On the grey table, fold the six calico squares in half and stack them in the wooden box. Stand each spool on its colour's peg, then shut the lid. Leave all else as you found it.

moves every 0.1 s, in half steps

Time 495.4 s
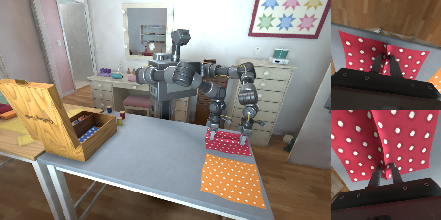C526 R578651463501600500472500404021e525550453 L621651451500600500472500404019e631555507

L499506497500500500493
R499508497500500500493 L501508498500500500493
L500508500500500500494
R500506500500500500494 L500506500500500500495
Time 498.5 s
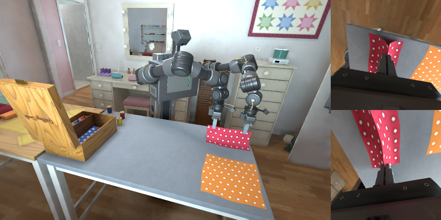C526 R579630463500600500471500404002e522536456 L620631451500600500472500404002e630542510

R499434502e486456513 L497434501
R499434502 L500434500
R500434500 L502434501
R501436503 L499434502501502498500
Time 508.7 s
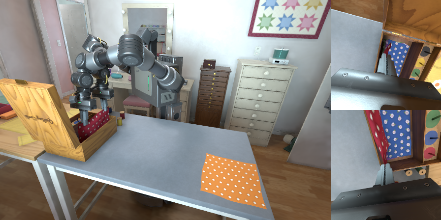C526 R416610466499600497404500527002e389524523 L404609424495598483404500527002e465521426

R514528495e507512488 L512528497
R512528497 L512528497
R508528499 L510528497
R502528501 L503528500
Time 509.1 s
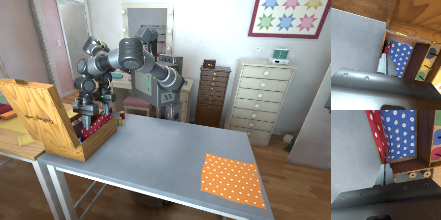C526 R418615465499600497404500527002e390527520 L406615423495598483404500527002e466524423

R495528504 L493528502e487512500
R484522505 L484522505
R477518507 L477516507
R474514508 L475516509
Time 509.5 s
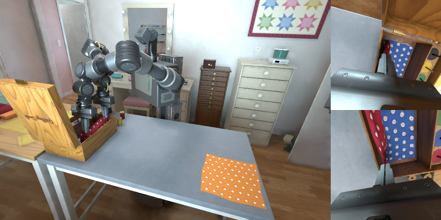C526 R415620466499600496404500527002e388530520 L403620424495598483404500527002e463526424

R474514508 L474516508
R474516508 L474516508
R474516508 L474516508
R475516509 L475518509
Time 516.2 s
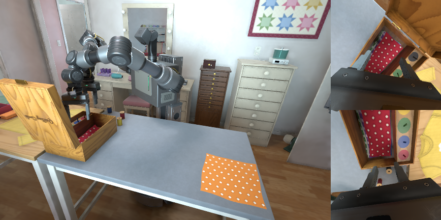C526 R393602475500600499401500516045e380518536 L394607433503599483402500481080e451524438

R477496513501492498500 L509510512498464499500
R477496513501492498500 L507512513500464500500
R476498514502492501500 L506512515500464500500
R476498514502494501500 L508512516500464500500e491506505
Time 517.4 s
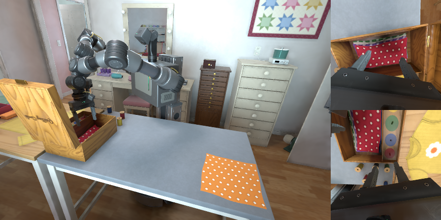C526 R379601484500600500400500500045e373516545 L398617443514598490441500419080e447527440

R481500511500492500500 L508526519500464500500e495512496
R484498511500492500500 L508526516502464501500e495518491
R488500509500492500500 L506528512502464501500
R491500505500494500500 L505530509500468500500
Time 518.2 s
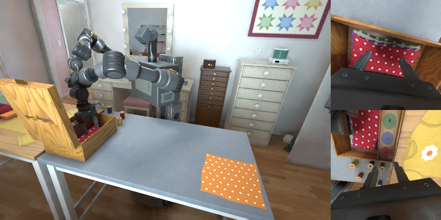C526 R375601486500600500400500492045e372516548 L401634447517598496473500404080e444539436

L501564498
L501546498
R499498502 L502526501
hold
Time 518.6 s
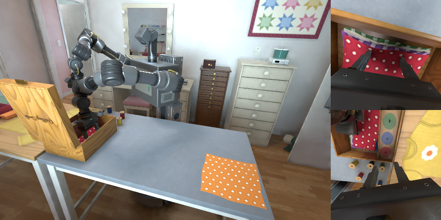C526 R375601486500600500400500492045e372516548 L401644447517598495473500404080e442547435

R500500500
hold
hold
L501500498
L507500498500498500500
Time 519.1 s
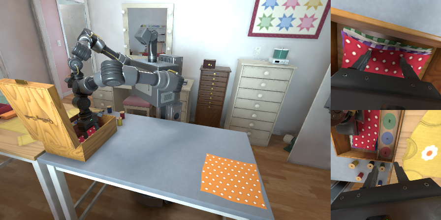C526 R375601486500600500400500492045e372516548 L401644447517598495473500404080e442547434

L511502496
L512502497
L511502496
L511502496
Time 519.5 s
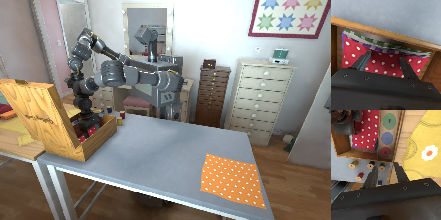C526 R375601486500600500400500492045e372516548 L403645446517598496474500404080e443547433

L511504496
L512504497
L512504497
L512502497
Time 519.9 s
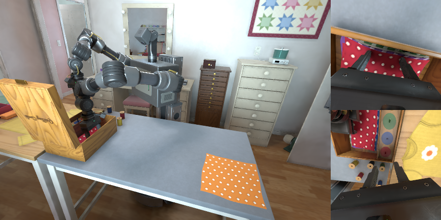C526 R375601486500600500400500492045e372516548 L405646446517598496474500404080e445547431

L512504497
L512504497
L512504497
L511504496
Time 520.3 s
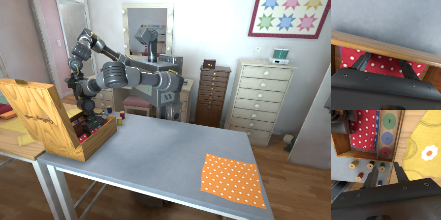C526 R375601486500600500400500492045e372516548 L408646445517598496474500404080e446547429

L510506497
L508508499
L506510499
L504512498
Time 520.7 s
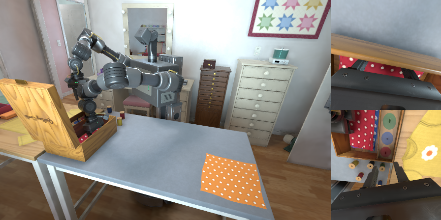C526 R375601486500600500400500492045e372516548 L409648445517598496474500404080e447548428

L500500500
L500498500
hold
hold
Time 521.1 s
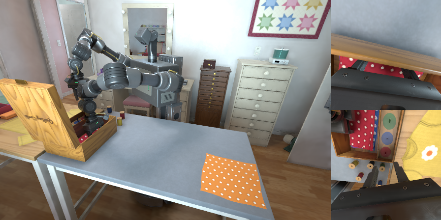C526 R375601486500600500400500492045e372516548 L409648444517598496474500404080e447548427

hold
hold
hold
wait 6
L500484500500500500493
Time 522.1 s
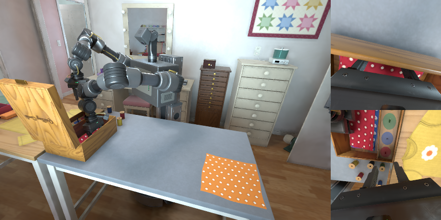C526 R375601486500600500400500492045e372516548 L409647444517598496474500404080e447548428

L500464500
L497438500
L496422502
L490414503500500500493
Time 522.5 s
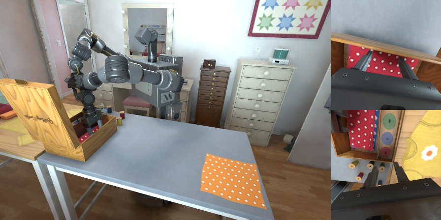C526 R375601486500600500400500492045e372516548 L409635445517598496474500404067e449541428

L487416500500500500500e510434526
L482420501500502500493e506430538
L480426500500506500500e505438539
R500500500500498500500 L483446499502518501493e505460526
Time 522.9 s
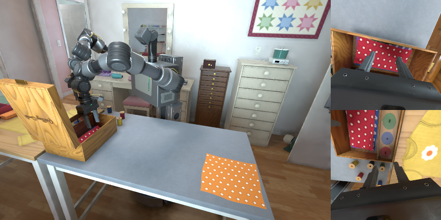C526 R375601486500600500400500492045e372516548 L405619445516599495471500404053e451529434

R501500498 L487468497505528504500e507472513
R502502497500496500500 L488482496505534504493e508482506
R505502496500496500500 L486484495505536504500
R505502496500496500500 L486484495505538504500
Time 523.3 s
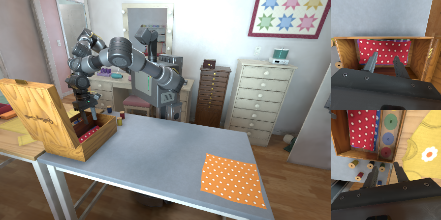C526 R375602485500600500401500489045e372516547 L402615444513599495449502414045e452524437

R505502496500496500500 L485482496504538505500
R508504496 L485484493504536505500
R509504495500496500500 L483484492505536504500
R510504493 L482484491505536504500
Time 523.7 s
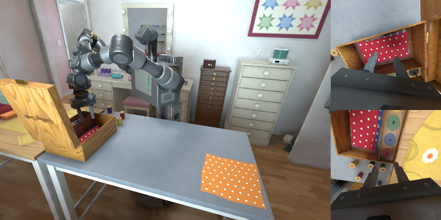C526 R377602485500600500401500487045e372516546 L399612442508600496428503430045e453522437

R508504493500496500500 L482484491505536504500
R508504493 L482484491504536505500
R510506493500496500500 L480484490504538505500
R512506491500496500500 L480484490505536504500
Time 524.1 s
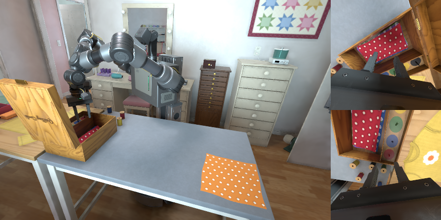C526 R379603483500600500401500484045e373517544 L395609440504600497413502451045e454520439

R512506491500496500500 L479486489505536504500
R512506491 L479486489505536504500e498502499
R512506491500496500500 L477486490504536505500
R509504492 L482488491504530505500
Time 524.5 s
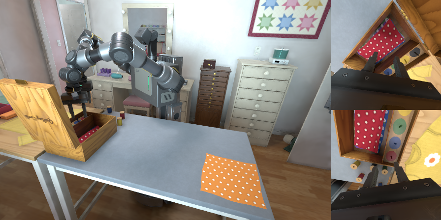C526 R381605481500600500402500482045e374518542 L391606438501600499403501474045e453520439

R506504495 L486490492503522502500
R504502498
hold
hold
hold
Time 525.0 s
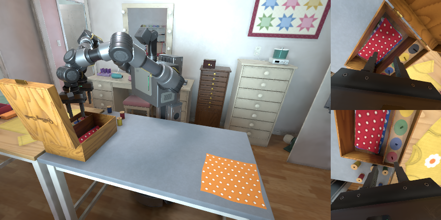C526 R381605481500600500402500482045e374518541 L390605437501600500402501481045e453520440

L500500500
B493500500
B480500500
B466500500
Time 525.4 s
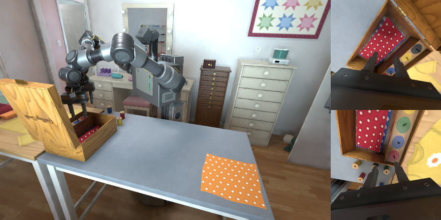C526 R385606483501600501402501482045e377518544 L393606440501600501402501480045e456520442

B455500499
B447500499
B442500499
B440500499
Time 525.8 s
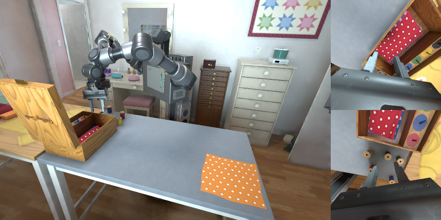C526 R405605500500600500402500482045e395518558 L413605456500600500402500481045e473520456

B442500499
B448500500
B456500500
B468500500
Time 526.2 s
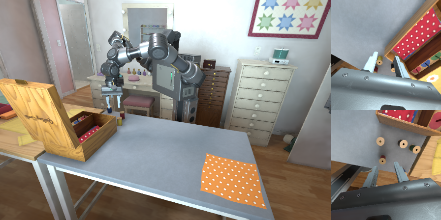C526 R422604513500600500402500482045e413518572 L430604470500600500402500481045e491520470

B481500500
hold
B500500506
B501500514
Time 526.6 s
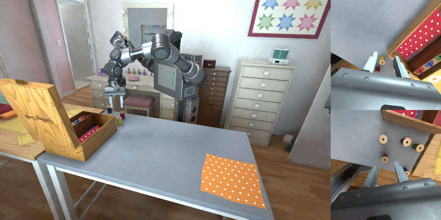C526 R424605513500600500402500481045e417518574 L433605470501600500402501480045e495520473

B500500523
R507496501 L507496501 B500500531
R506498499 B500500540
B500500547
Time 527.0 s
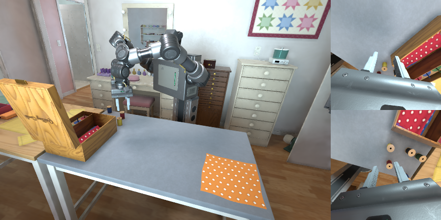C526 R433605503500600500404500471045e418518564 L446605460500600500405501470045e506519470

R501502496500498500500 L500502497 B500500552
L501500499 B500500559
R503498500 B500500564
B500500569
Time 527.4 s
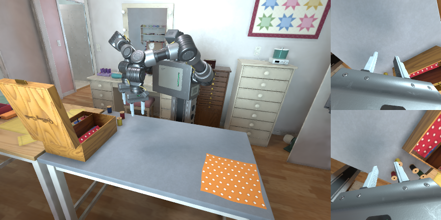C526 R449605485500600500412500453045e423518544 L470605446500600501412501453045e526519467

B500500574
L502500499 B500500577
R502500499 B500500579
B500500581
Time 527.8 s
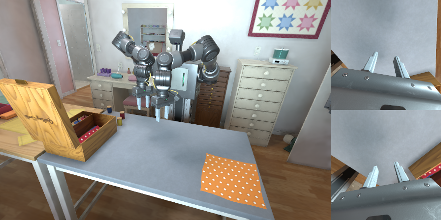C526 R475605468500600500425500433045e436518520 L504605435500600501425501433045e553519469

B500500583
B500500581
B500500580
B500500579
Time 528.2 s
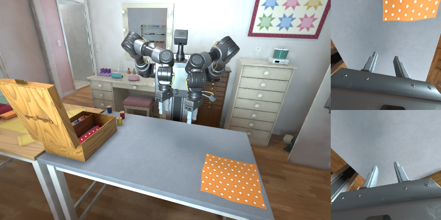C526 R505605458500600500444500417045e455518498 L542605433500600501444501417045e581519478

B500500576
B500500573
B500500568
B500500564
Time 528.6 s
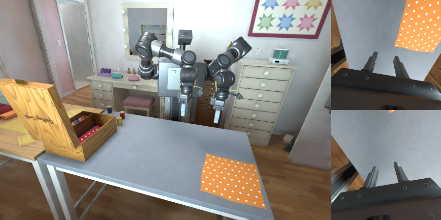C526 R533605455500600500463500407045e476518483 L574605439500600501464501407045e604519491

B500500558
R498498500 B500500550
B500500543
R496500499 L496500499 B500500536
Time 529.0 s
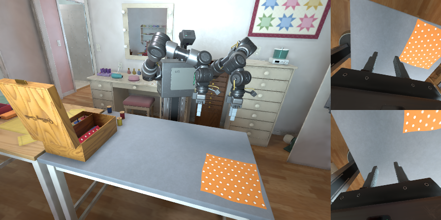C526 R553605457500600500478500403045e493518475 L596605447500600501478500402045e618519504

B500500529
B500500521
R498500501 B500500513
R496500501 L496500499 B501500504
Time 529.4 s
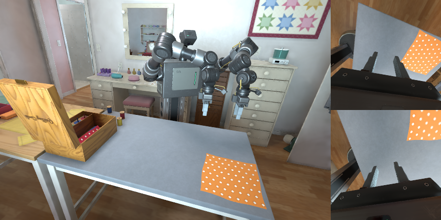C526 R559605458500600500483500401045e500518473 L603605450500600501483500401045e623520510

B508500498
B521500492
R502502494 L501502496 B534499487
B545499483
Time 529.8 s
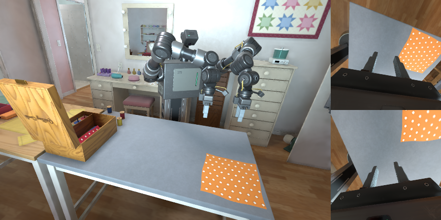C526 R558605447500600500480500402045e500518465 L601605439500600500480500402045e623520500

B554499481
B559499479
R498500500500502500500 L499500498500502500500 B560499478
B558499479
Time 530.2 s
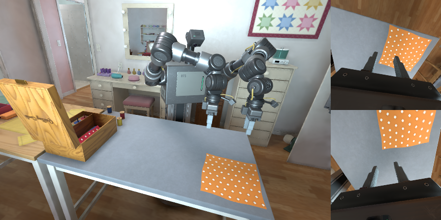C526 R557605421500600500473500404045e499518444 L599605409500600501474500404045e625520470

B553499481
L499498504 B545499484
B534499488
B521500493
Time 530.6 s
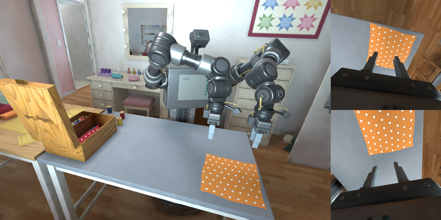C526 R554606402500600501469501405045e497518426 L596606388500600501469501405045e624520447

hold
hold
hold
hold
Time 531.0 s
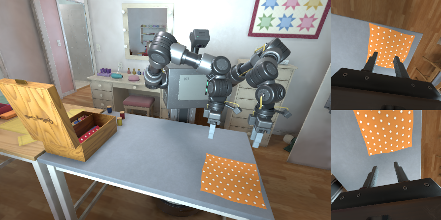C526 R554605402500600500469500405045e497518424 L596605389500600500469500405045e624520444

hold
hold
hold
hold
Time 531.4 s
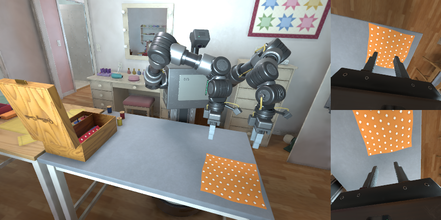C526 R554605402500600500469500405045e497518424 L596605388500600501469500405045e624520444

R505516495 L505514495
R508536485 L508536485e509534481
R516560476 L514562474500502500500e511552471
R518576473500502500500 L517578470e511566467
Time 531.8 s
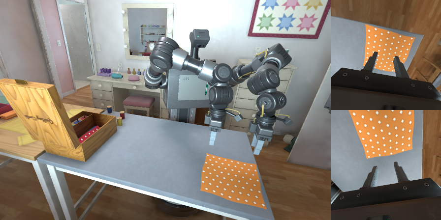C526 R556613399500600500469500405045e500522422 L598613385500600500468500405045e625525441

R518586474 L516586472e509572467
R515590480 L514588478
R510590485 L511590483498502500500
R505592491 L506592489
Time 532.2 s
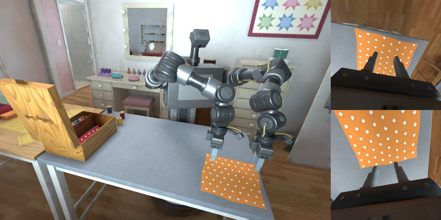C526 R559631395500600500468500405045e505535417 L600631381500600500468500405045e626539435

R503592496 L503592494e509572481
R500588498 L500588498
R500572500e510546489 L500574502
R500552500e509532493 L500552500
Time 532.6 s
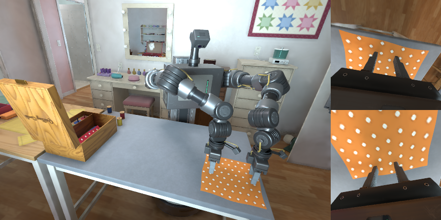C526 R559648394500600500468500405045e508547414 L601648380500600500467500405045e627552432

R500528502e505516497 L500528502
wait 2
R500500500
hold
L500502500
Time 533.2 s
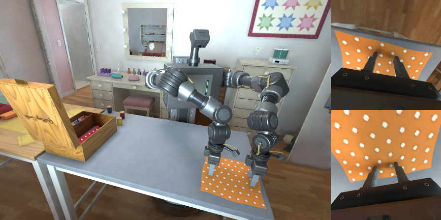C526 R559650394500600500468500405045e508549413 L601650380500600500467500405045e627555431

R500502500 L500504500
R500504500 L500506500
R500506500 L500506500
R500506500 L500506500
